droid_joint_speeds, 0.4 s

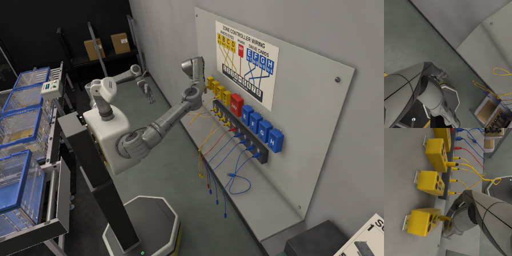R joints 102 16 -66 47 -107 91 1, 761 114 1062, 67 40 -63, -26 -66 -70, 0, tips 18 40 121, 19 63 123, 7 49 68, -11 47 60. L joints 11 86 -5 92 -60 89 -109, 463 408 990, -24 -89 -38, -37 -28 89, 104, tips 9 10 133, 25 -112 135, 6 -113 135, -11 -113 131. Torso joints 629. Base. Camera -129 -1095 1856, 42 68 -60, 81 -58 -10

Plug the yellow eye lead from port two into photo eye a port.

[-0.01, -0.01, 0.00, -0.06, -0.02, -0.05, -0.04, 1.00, 0.000, 0.003, -0.003, 0.000, 0.000, -0.003, 0.000, 0.000, 0.000, 0.000, 0.000, 0.000, 0.02, 0.00, -0.01, -0.01, 0.00, 0.00, 0.00, 0.00, 0.000, 0.000, 0.000, 0.000, 0.000, 0.000, 0.000, 0.000, 0.000, 0.000, 0.000, 0.000, 0.000, 0.000, 0.000, 0.000]
